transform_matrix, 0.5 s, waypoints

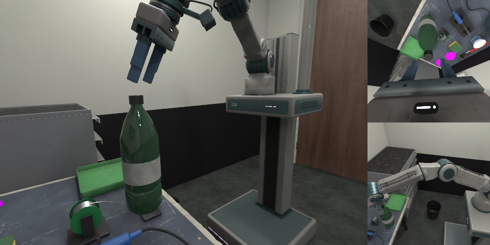R 764 184 1061, 30 -33 -90, 73 69 -1, 60. Camera 910 553 1028, -55 -82 -18, -82 56 -4
matrix: -0.620 0.727 0.295 0.764 0.649 0.686 -0.328 0.184 -0.441 -0.012 -0.897 1.061; gripper: 0.060

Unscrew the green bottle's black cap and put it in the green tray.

matrix: -0.620 0.727 0.294 0.774 0.648 0.687 -0.329 0.172 -0.441 -0.013 -0.897 1.019
